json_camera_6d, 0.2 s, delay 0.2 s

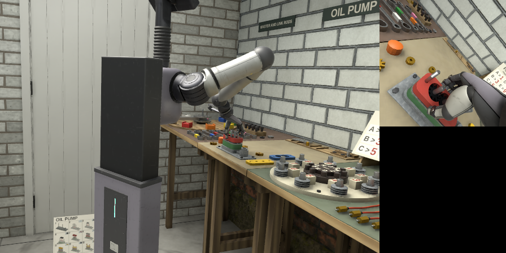R 202 47 1541, -8 97 21, 92 -1 39, 46, tips 12 10 105, 18 69 106, 3 69 105, -11 69 102. Base. Camera 1203, 6 -99 -16
{"arm": {"position": [0.202, 0.047, 1.541], "rotation": [-0.387, -0.228, 0.894, 0.919, -0.013, 0.394], "gripper": 0.046, "thumb": [0.012, 0.010, 0.105], "index": [0.018, 0.069, 0.106], "middle": [0.003, 0.069, 0.105], "ring": [-0.011, 0.069, 0.102]}, "base": [0.000, 0.000, 0.000]}

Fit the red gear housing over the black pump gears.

{"arm": {"position": [0.202, 0.050, 1.542], "rotation": [-0.388, -0.228, 0.893, 0.919, -0.014, 0.395], "gripper": 0.044, "thumb": [0.012, 0.009, 0.105], "index": [0.018, 0.070, 0.106], "middle": [0.003, 0.070, 0.105], "ring": [-0.011, 0.070, 0.102]}, "base": [0.000, 0.000, 0.000]}
